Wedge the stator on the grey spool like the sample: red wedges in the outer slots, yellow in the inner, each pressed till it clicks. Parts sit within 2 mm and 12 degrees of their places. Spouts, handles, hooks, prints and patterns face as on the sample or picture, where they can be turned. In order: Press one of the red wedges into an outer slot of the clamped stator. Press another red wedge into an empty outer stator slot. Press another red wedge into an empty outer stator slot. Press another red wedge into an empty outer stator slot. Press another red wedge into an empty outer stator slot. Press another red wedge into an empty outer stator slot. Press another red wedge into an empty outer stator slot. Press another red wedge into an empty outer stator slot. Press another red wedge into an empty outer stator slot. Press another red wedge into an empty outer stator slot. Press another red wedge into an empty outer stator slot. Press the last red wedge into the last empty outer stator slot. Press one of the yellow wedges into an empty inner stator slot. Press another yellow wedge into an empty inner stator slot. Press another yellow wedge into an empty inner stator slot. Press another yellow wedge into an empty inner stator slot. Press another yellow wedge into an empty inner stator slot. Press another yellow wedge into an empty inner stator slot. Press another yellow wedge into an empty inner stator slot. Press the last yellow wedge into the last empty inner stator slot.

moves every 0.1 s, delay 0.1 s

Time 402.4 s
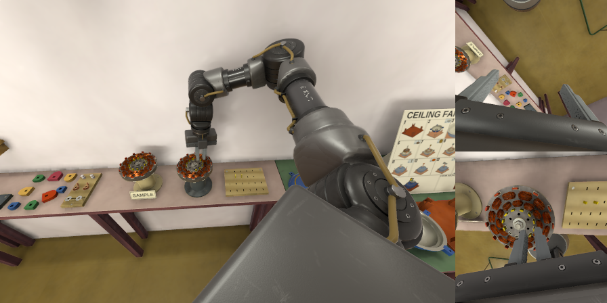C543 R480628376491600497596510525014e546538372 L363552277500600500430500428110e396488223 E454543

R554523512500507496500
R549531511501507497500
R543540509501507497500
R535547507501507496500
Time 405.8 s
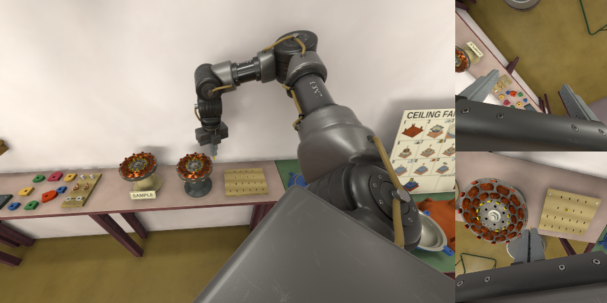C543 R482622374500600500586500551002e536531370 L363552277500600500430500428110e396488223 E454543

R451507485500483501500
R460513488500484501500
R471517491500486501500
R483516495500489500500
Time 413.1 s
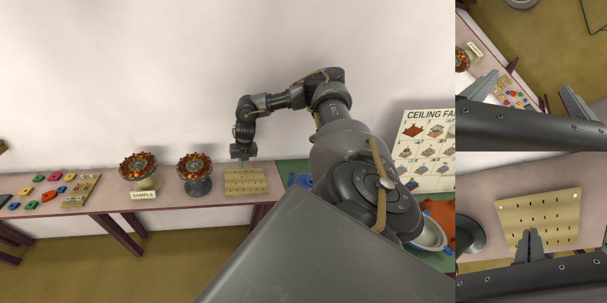C543 R517643383499600500597501523002e571551369 L363552277500600500430500428110e396488223 E454543

R486444496500480499500e494471500
R482446494499480500500e489464499
R477448492499479500500e481461499
R472452490500479499500e476460498
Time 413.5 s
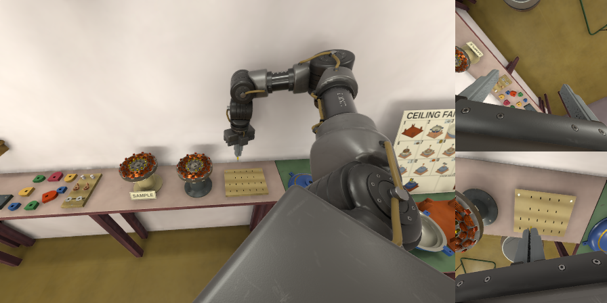C543 R510624381499600500589501546002e567538369 L363552277500600500430500428110e396488223 E454543

R465456488500479499500e468461498
R459465486500480500500e461464497
R453473485500480500500e456470497
R449486483500480500500e451481498
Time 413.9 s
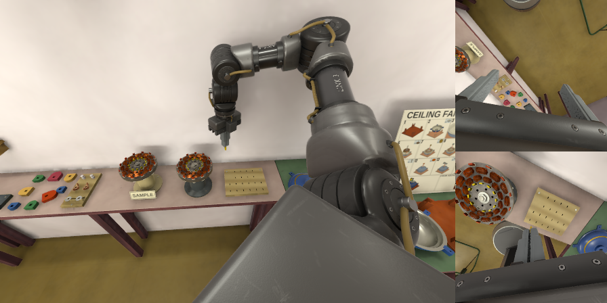C543 R495609375500600500572500569002e553524368 L363552277500600500430500428110e396488223 E454543

R446498483500479500500e448490498
R448513483499479500500e447500499
R453524485499480501500e451508499
R461534487500480501500e458519501
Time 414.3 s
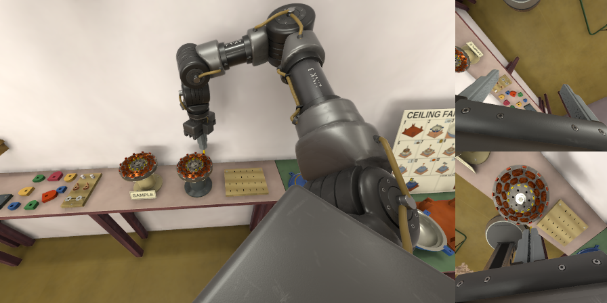C543 R472614368501600499546500589002e532523367 L363552277500600500430500428110e396488223 E454543

R470538490501480501500e467524502
R482536494500480501500
R490530497500483501500
R497520499500489500500
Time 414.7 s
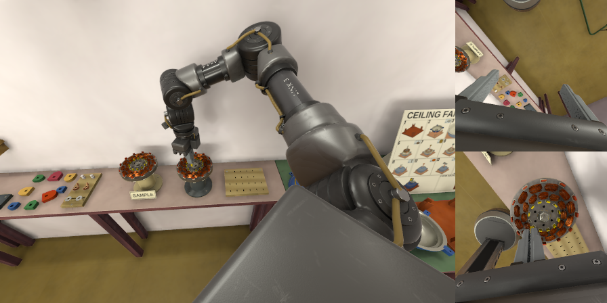C543 R465627366500600500524500597002e521531368 L363552277500600500430500428110e396488223 E454543

R499511499500495500500
hold
R500501500
hold
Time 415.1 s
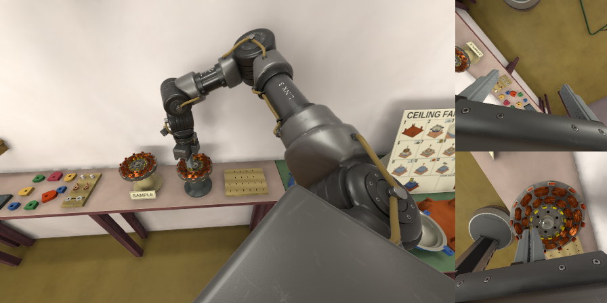C543 R465629366500600500520500598002e520533368 L363552277500600500430500428110e396488223 E454543

hold
R500500500500500500504
hold
R501502499
R501504499
R501506500498500501500
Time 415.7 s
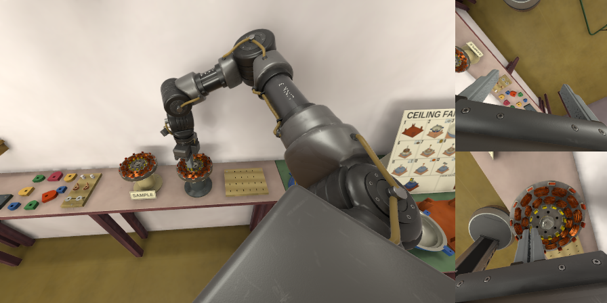C543 R465630366500600500520500598002e520533368 L363552277500600500430500428110e396488223 E454543

R500506500497500501500
R500506500496500501500
R500505500497500501500
R500506500497500501500
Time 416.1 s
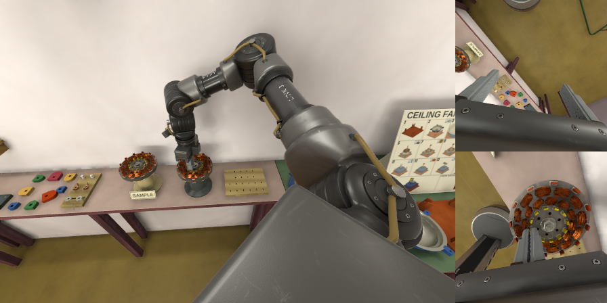C543 R465633366499600495520505598002e521536369 L363552277500600500430500428110e396488223 E454543

R500506499497500500500
R500506499497500500500
R500506499
R500506500498500501500
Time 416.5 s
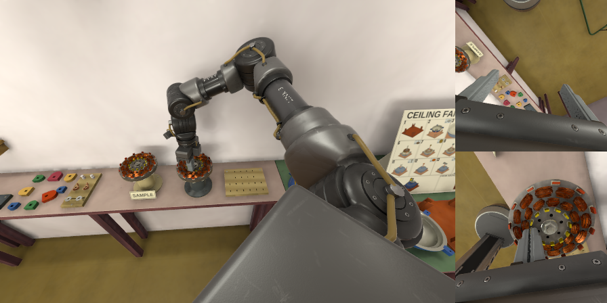C543 R465635366498600492520509598002e521538369 L363552277500600500430500428110e396488223 E454543

R500506500498500501500
R501507500498500500500
R501509500498500500500
R501509500498500500500
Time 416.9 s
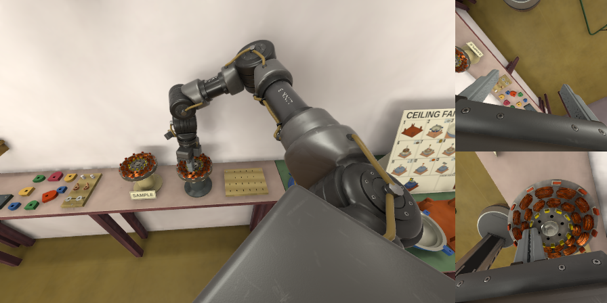C543 R465636366497599489520511597002e521539370 L363552277500600500430500428110e396488223 E454543

R501507500
R501504500
R500502500
R500499500
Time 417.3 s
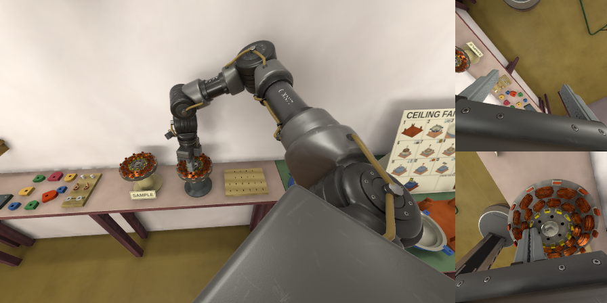C543 R465636366497599488520512597002e522539370 L363552277500600500430500428110e396488223 E454543

hold
R501498500
hold
hold
R500500500
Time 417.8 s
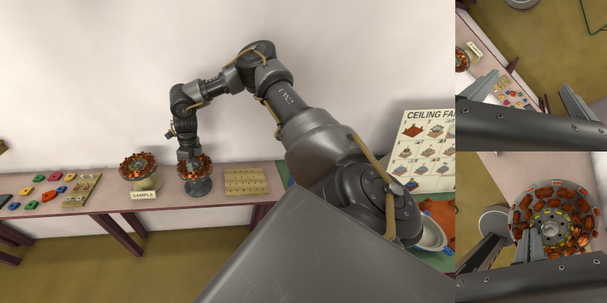C543 R465636366497599488520512597002e522539370 L363552277500600500430500428110e396488223 E454543

hold
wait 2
R500500500500500500512
hold
hold
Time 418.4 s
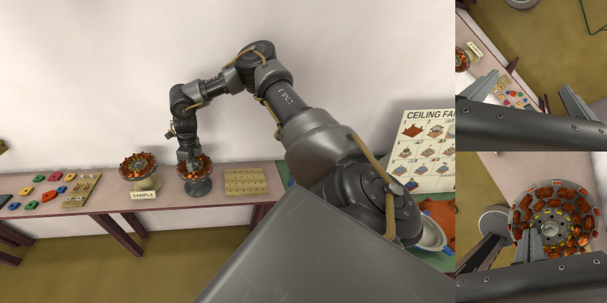C543 R465636366498599488520512597002e522539370 L363552277500600500430500428110e396488223 E454543

hold
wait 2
R500499499
R501495499
R501488500500500500540
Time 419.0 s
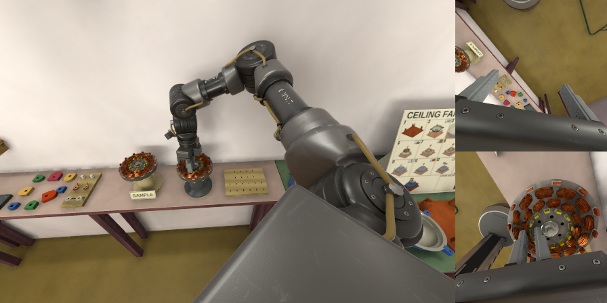C543 R465636366497599488520512597014e522539370 L363552277500600500430500428110e396488223 E454543

R500477502500500500540
R500467504500500500540
R500460508500500500540
R500457511500500500540
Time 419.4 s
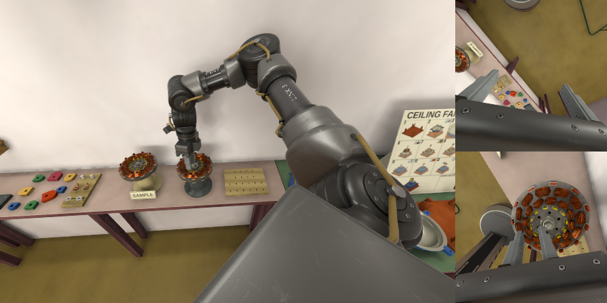C543 R465626367497599488520512597041e524532369 L363552277500600500430500428110e396488223 E454543

R500462514500500500540
R500470514499500500540
R500481511499500499533
R500489507
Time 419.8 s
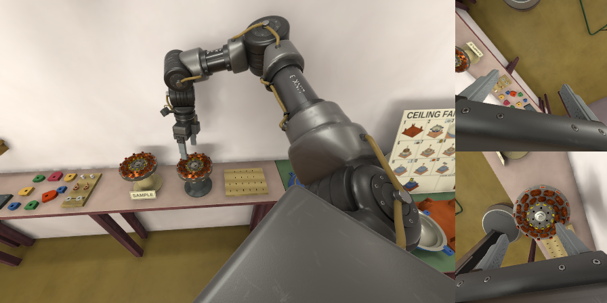C543 R465611373497599487520513597106e525525367 L363552277500600500430500428110e396488223 E454543

R500495503
hold
hold
hold
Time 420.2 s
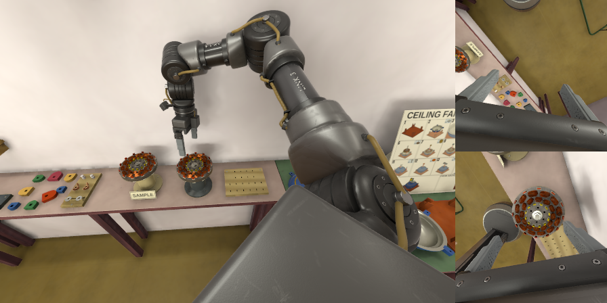C543 R465610373498599488520513597110e525524367 L363552277500600500430500428110e396488223 E454543

hold
hold
R500501500
hold
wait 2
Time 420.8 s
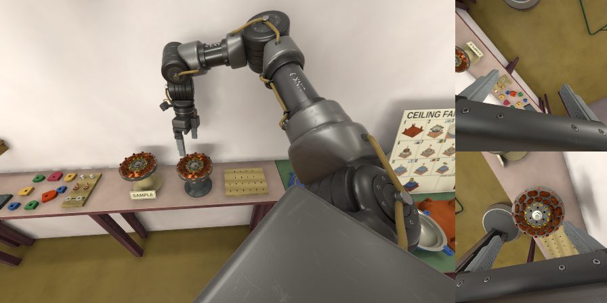C543 R465610373498599488520513597110e525524367 L363552277500600500430500428110e396488223 E454543

hold
hold
hold
hold
